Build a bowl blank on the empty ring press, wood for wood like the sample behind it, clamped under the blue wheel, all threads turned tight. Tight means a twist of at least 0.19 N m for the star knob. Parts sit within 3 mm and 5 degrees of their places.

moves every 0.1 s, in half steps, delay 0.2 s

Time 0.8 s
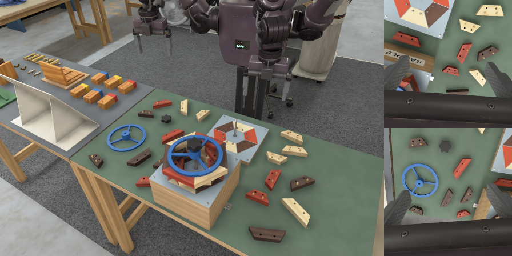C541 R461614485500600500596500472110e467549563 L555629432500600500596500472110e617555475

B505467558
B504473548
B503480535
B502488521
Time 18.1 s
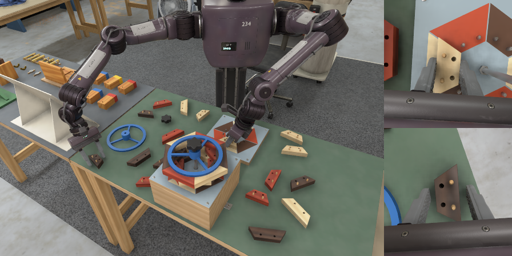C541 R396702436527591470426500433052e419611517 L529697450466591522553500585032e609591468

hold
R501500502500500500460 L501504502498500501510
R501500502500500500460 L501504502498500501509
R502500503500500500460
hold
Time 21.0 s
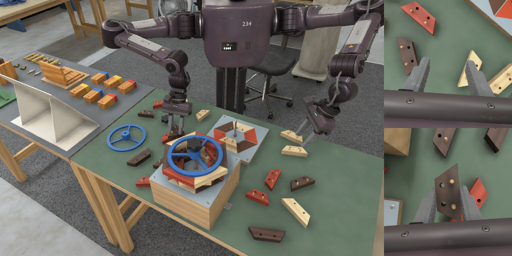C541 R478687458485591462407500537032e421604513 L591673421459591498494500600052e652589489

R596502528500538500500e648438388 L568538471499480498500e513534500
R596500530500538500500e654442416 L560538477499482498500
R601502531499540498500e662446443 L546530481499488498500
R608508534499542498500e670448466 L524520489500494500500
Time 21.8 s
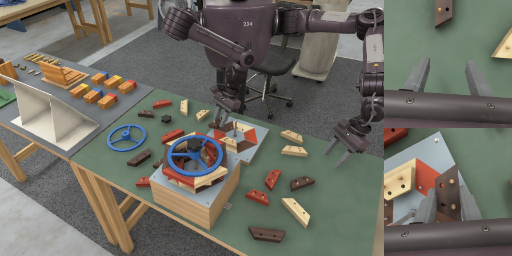C541 R523690470466591477444500583032e486583475 L614686410461591489473500596052e656599490

R515510506e523492508
Re505494504
R498502501
R500502503500500500500
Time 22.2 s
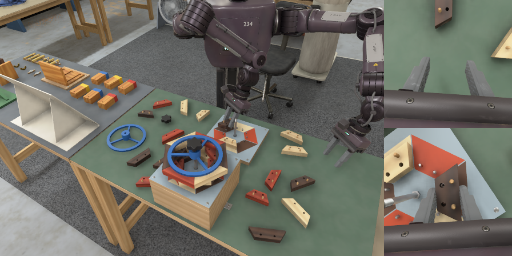C541 R530692473464591481453500588032e502580477 L614686411461591489473500596052e656599490

hold
hold
R497502502
R494504502 L495500504
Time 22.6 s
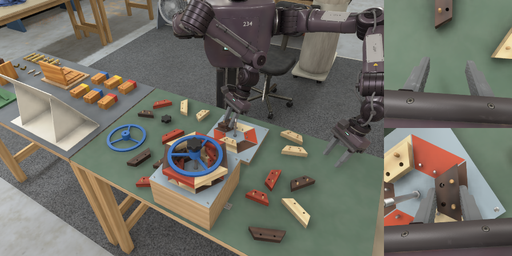C541 R530692473464591481453500588032e502580477 L614686411461591489473500596052e656599490

R494504502 L494498502
hold
hold
R498502501
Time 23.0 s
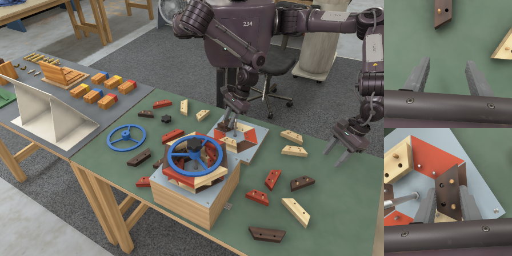C541 R530693473464591481453500588032e502580477 L613686411461591489473500596052e656599490

R498504501
R500508500500502500500
R501512502
R500514503
R498518501
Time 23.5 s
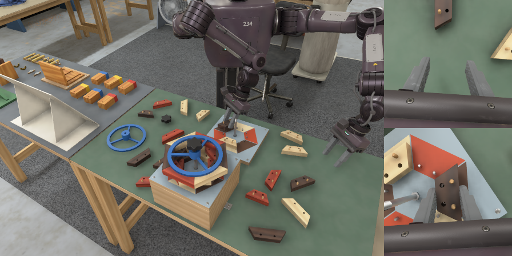C541 R530694473464591481454500589032e502581477 L613686411461591489473500596052e656599490

R498520501
R497514502
hold
hold
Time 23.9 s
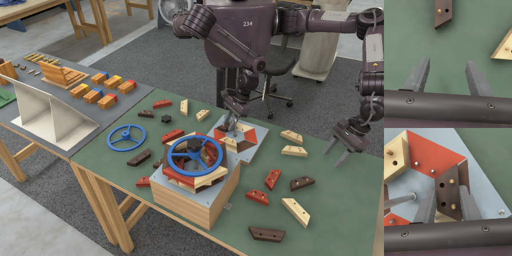C541 R530697473464591481454500589032e504583476 L613686411461591489473500596052e656599490

R497502502500500500510
R497502502500500500509
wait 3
R498502501
R498496501
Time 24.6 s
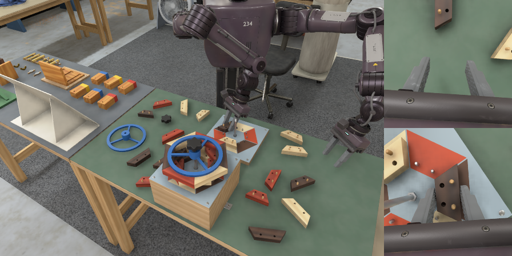C541 R530697473464591481454500589041e504584476 L613686411461591489473500596052e656599490

R498486501
R498462501500500500511e488464514
R500432503e487430532
R500408503e475420539 L498500504
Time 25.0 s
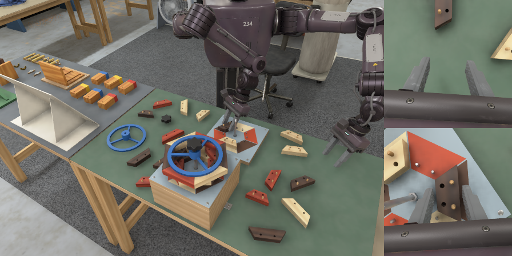C541 R530696473464591481454500589041e503583476 L613686411461591489473500596052e656599490

R498396504e458436534
R494404499500498500500
R488422494500494500500
R474446482498480501500
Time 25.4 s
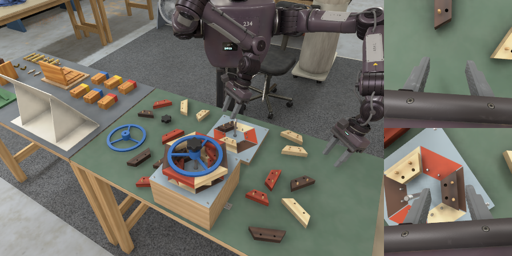C541 R530676473464591481453500589052e497568483 L613686411461591489473500596052e656599490

R451476462498458504500
R430494440496438505500
R413500425495424504500e387486536
R410500425495420504500e365496547
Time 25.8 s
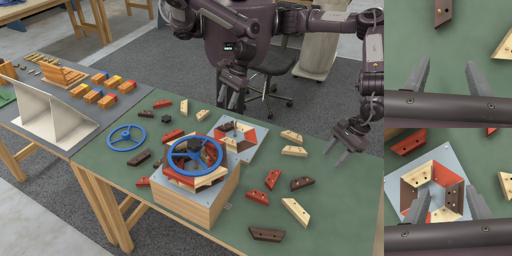C541 R525664468467591474439500579052e486561489 L613686411461591489473500596052e656599490

R419500433494424502500e363514554
R427502440494430502500
R432500443494434502500
R436500445493436500500
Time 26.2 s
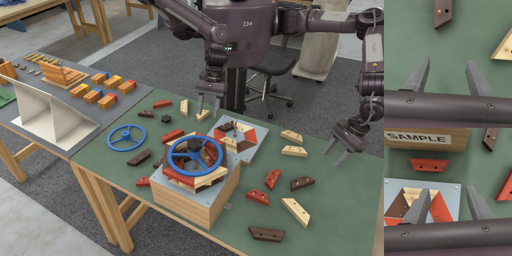C541 R506663451486589457405500532052e458561498 L613686411461591489473500596052e656599490

R436500445493436500500
R435500447494436499500e415580567
R433502448494436499500e434582552
R430506447494434499500
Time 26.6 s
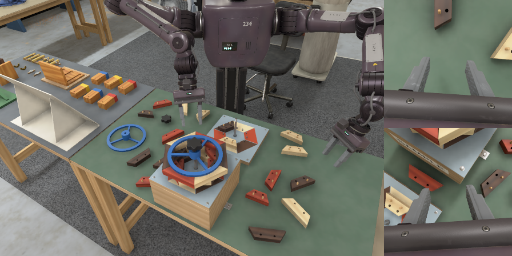C541 R492663438508587451401500484052e431574514 L613686411461591489473500596052e656599490

R424516440495424496500e484538499
R417530437495418496500e503534460
R422548444495424496500e518530434
R431562452495434496500
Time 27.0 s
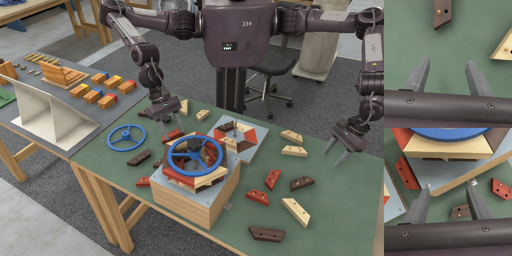C541 R476665425534585460423501436052e421588520 L613685411461591489473500596052e656599490

R437568457495440496500
R447564463496448495500
R453562468498458497500
R459556476498464497500
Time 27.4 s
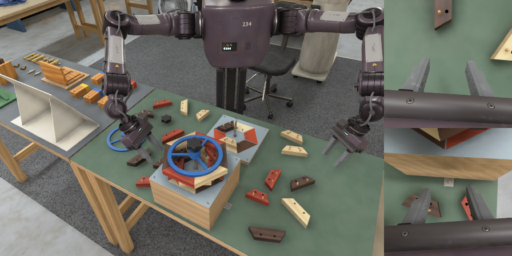C541 R460678413553582481466501406052e429594503 L613686411461591489473500596052e656599490

R474540485499476498500
R485524494498488501500
R494510499498496501500
hold
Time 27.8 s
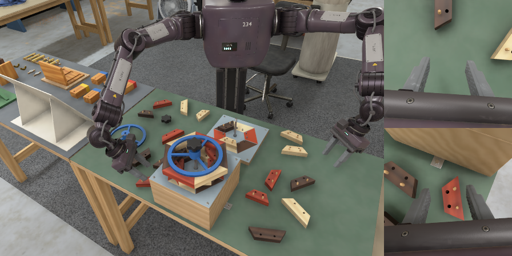C541 R451690407559581497493501400052e442605486 L613686410461591489473500596052e656599490

hold
hold
hold
hold
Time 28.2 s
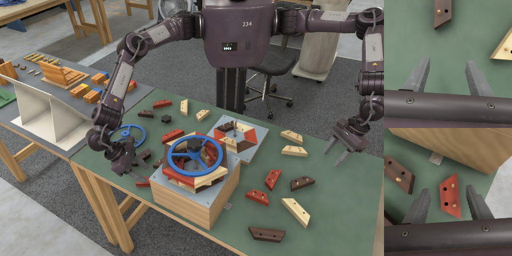C541 R451691407559581497496500400052e443607485 L613685411461591489473500596052e656599490

hold
hold
R502522503
R502544503499498498500
R502548503
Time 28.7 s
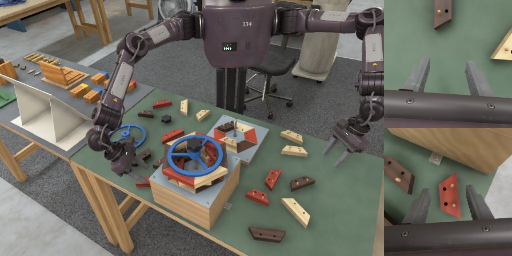C541 R451691407559581497495500400052e443607485 L613686411461591489473500596052e656599490

R501538502498500501460
R501520502498500501460
R501506504500500500460
hold
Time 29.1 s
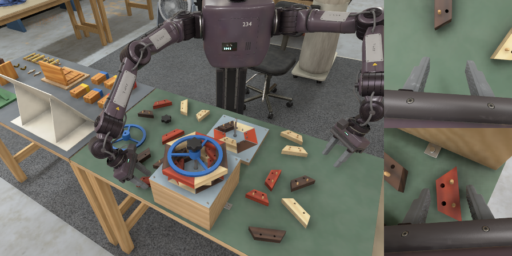C541 R451700407559581497496500400052e445614483 L613686410461591489473500596052e656599490

R502500503500500500461
hold
hold
R501494504
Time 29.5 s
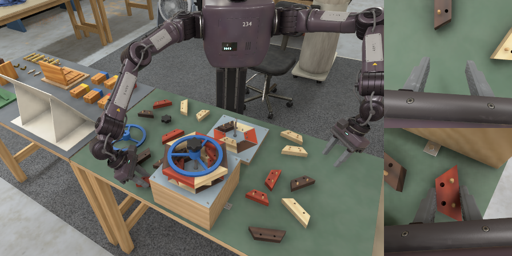C541 R451701407559581498496500400032e445615483 L613685411461591489473500596052e656599490

R501482504
R500456503
R500428503
R500398503
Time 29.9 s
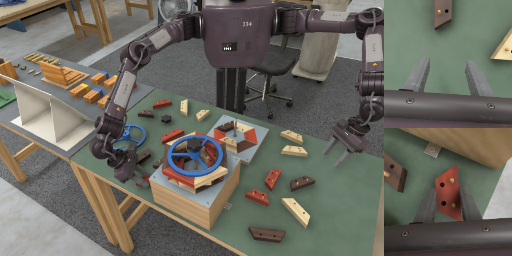C541 R451699407559581497496500400032e444613484 L613686411461591489473500596052e656599490

R502380506
R506372508501502502500
R514372512502506499500e512440506
R534380522502518499500e485438536
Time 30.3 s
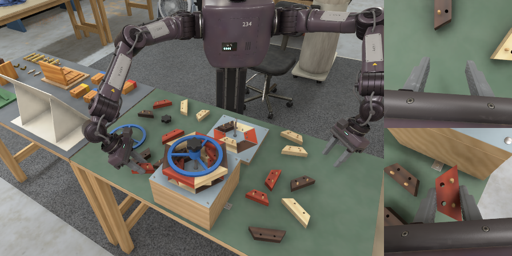C541 R451678407559581497496499400032e442599487 L613685411461591489473500596052e656599490

R553396537502530499500e448450574
R564426552502538499500e426490591
R569454555500542500500
R574476554500544500500
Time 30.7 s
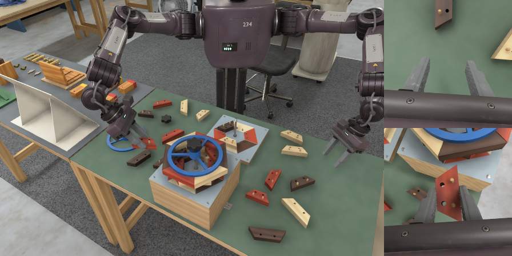C541 R458652411558581489482500402032e436585498 L613686410461591489473500596052e656599490

R581490557500548500500
R587500559500552500500
R588506564500552497500
R588524566500554497500
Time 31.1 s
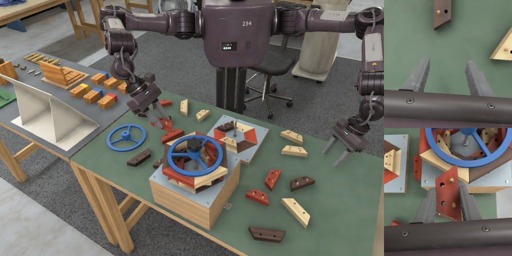C541 R474645423550581470449500414032e421593518 L613685411461591489473500596052e656599490

R586552568500554500500
R585580566500554500500e517484460
R584602564502554499500e537466419
R576602560502548499500e562464386
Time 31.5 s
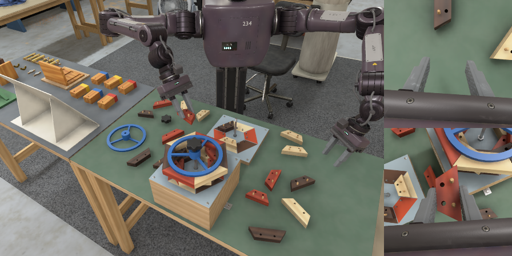C541 R493651437534581452419499442032e418598524 L613685411461591489473500596052e656599490

R564588552500542500500e583468372
R555578546499538498500e608478368
R549576545500536500500e637490369
R548576544500534500500e662508380
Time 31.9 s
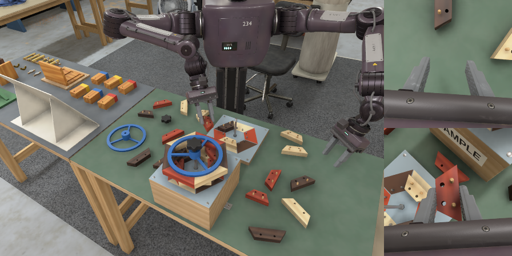C541 R510672450515581444403500475032e430591502 L613686411461591489473500596052e656599490

R546566538499530498500e655522410
R532542526499518498500e605514453
R514520515500508500500e551496484
R499508508500504500500
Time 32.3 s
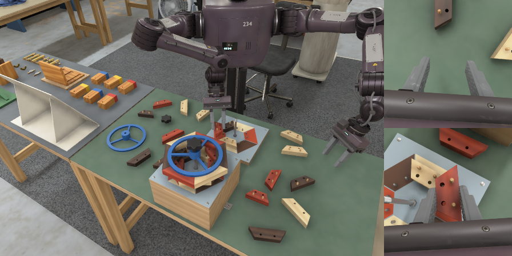C541 R521688459500581441400500499032e463593476 L613686411461591489473500596052e656599490

hold
hold
R501502502
hold
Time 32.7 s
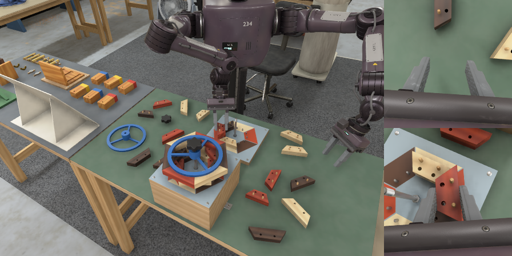C541 R522690461498581441400500503032e471593474 L613685411461591489473500596052e656599490

R501506502e504490502
R501510502500502500500e513486500
R501512502e514488499
R503514500e510492500
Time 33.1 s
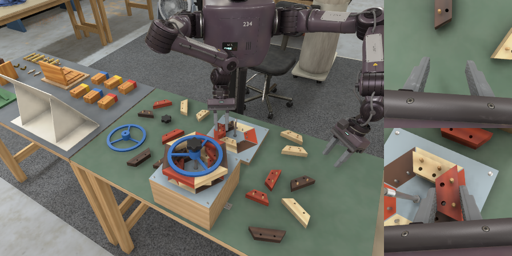C541 R523691461498581441400500503032e472592474 L613686411461591489473500596052e656599490

R501514502e504500499
R500514503e502504499
R498516501e497504500
R498516501e497504500
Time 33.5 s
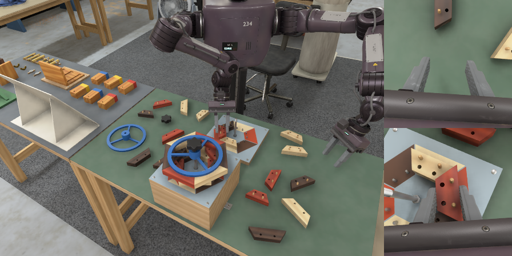C541 R524693460497581441400500504032e476592473 L613686411461591489473500596052e656599490

R498516501
R498518501
hold
hold
